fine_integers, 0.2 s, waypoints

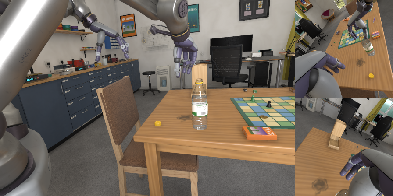R 647 -238 997, 1 15 -99, 98 22 4, 49, tips 17 19 137, 26 84 138, 6 85 138, -11 31 88. L 464 -10 1083, 0 0 -100, -93 36 0, 106, tips 17 12 136, 28 -115 137, 6 -116 138, -18 -116 134. Camera 123 -700 1099, 57 78 -28, 79 -61 -10
64717,-23803,99683,-19038,-23806,-1908,4941,1682,1881,13685,2551,8446,13763,550,8499,13800,-1088,3055,8783,46350,-962,108315,17776,-25891,-6,10560,1652,1208,13575,2840,-11490,13726,550,-11557,13784,-1765,-11606,13377

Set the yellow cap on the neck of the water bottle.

62669,-20954,98645,-17258,-25126,-1821,4971,1695,1853,13686,2514,8455,13759,550,8507,13725,-1087,3054,8765,46359,-960,108320,17780,-25899,-5,10560,1653,1207,13576,2840,-11490,13726,550,-11557,13784,-1765,-11606,13377
